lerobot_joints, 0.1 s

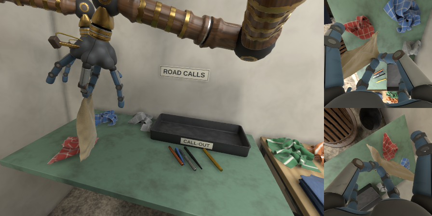R joints 16 71 -89 129 69 -84 92, 397 171 325, -1 34 -94, 95 29 10, 0, tips 0 -10 176, 115 0 177, 0 8 174, -116 0 177. L joints 62 90 -96 113 90 -83 -87, 613 311 323, -3 -5 -100, 74 67 -6, 0, tips 0 11 175, 116 0 177, -1 -9 175, -127 0 173. Torso joints 478. Base. Camera -42 -196 485, 90 22 -36, 26 -96 6
{"right_j1.pos": 16.2, "right_j2.pos": 71.2, "right_j3.pos": -88.6, "right_j4.pos": 128.5, "right_j5.pos": 69.3, "right_j6.pos": -83.9, "right_j7.pos": 92.0, "right_grip.pos": 0, "right_thumb_x.pos": 0.0, "right_thumb_y.pos": -10.3, "right_thumb_z.pos": 175.5, "right_index_x.pos": 115.2, "right_index_y.pos": -0.2, "right_index_z.pos": 176.8, "right_middle_x.pos": -0.2, "right_middle_y.pos": 7.9, "right_middle_z.pos": 174.4, "right_ring_x.pos": -115.7, "right_ring_y.pos": -0.1, "right_ring_z.pos": 177.2, "left_j1.pos": 62.3, "left_j2.pos": 90.0, "left_j3.pos": -96.3, "left_j4.pos": 113.4, "left_j5.pos": 90.4, "left_j6.pos": -82.6, "left_j7.pos": -87.1, "left_grip.pos": 0, "left_thumb_x.pos": 0.0, "left_thumb_y.pos": 11.1, "left_thumb_z.pos": 175.4, "left_index_x.pos": 115.8, "left_index_y.pos": -0.2, "left_index_z.pos": 177.0, "left_middle_x.pos": -0.8, "left_middle_y.pos": -8.6, "left_middle_z.pos": 174.5, "left_ring_x.pos": -126.8, "left_ring_y.pos": 0.1, "left_ring_z.pos": 172.5, "t1.pos": 477.7, "forward.pos": 0.0, "left.pos": 0.0, "turn_left.pos": 0.0}

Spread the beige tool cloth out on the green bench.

{"right_j1.pos": 13.4, "right_j2.pos": 70.0, "right_j3.pos": -88.1, "right_j4.pos": 127.1, "right_j5.pos": 67.5, "right_j6.pos": -83.4, "right_j7.pos": 98.8, "right_grip.pos": 0, "right_thumb_x.pos": 0.0, "right_thumb_y.pos": -6.2, "right_thumb_z.pos": 173.1, "right_index_x.pos": 115.2, "right_index_y.pos": -0.3, "right_index_z.pos": 176.8, "right_middle_x.pos": 0.1, "right_middle_y.pos": 2.6, "right_middle_z.pos": 170.5, "right_ring_x.pos": -115.5, "right_ring_y.pos": 0.0, "right_ring_z.pos": 177.3, "left_j1.pos": 61.7, "left_j2.pos": 90.1, "left_j3.pos": -96.4, "left_j4.pos": 112.2, "left_j5.pos": 90.1, "left_j6.pos": -83.0, "left_j7.pos": -93.5, "left_grip.pos": 0, "left_thumb_x.pos": 0.0, "left_thumb_y.pos": 7.7, "left_thumb_z.pos": 173.5, "left_index_x.pos": 116.1, "left_index_y.pos": -0.2, "left_index_z.pos": 176.8, "left_middle_x.pos": 0.5, "left_middle_y.pos": -1.7, "left_middle_z.pos": 170.5, "left_ring_x.pos": -129.8, "left_ring_y.pos": 0.1, "left_ring_z.pos": 170.8, "t1.pos": 478.9, "forward.pos": 0.0, "left.pos": 0.1, "turn_left.pos": 0.0}
